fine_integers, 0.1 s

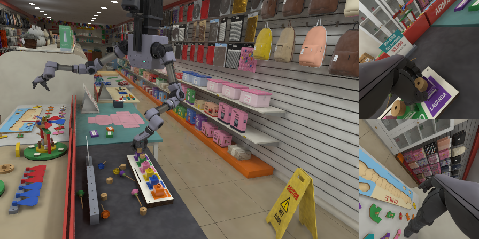R 541 -698 328, -35 -46 -82, 62 -77 16, 96, tips 15 -12 123, 26 105 124, 5 106 125, -16 106 122, -40 102 103. L 389 378 90, -1 0 -100, -74 68 1, 39, tips 15 -20 124, 23 -73 125, 5 -74 125, -11 -40 65, -27 -38 58. Base. Camera 1375 1458 745, -76 -59 -28, -63 77 8
54119,-69783,32816,25758,8383,-7090,9600,1503,-1205,12307,2592,10543,12444,500,10634,12532,-1610,10619,12174,-3972,10202,10318,38892,37839,8995,12613,-28649,-161,3890,1530,-1971,12424,2288,-7348,12498,500,-7376,12520,-1131,-3989,6479,-2715,-3802,5823,0,0,0

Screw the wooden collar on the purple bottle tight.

54154,-69825,32863,25743,8378,-7088,9600,1499,-1201,12307,2592,10539,12445,500,10631,12533,-1610,10615,12175,-3972,10200,10320,38990,37776,9095,18903,-25074,-67,3880,1551,-1970,12422,2242,-7359,12494,500,-7358,12515,-1139,-4035,6607,-2744,-3797,5885,5,-2,-1
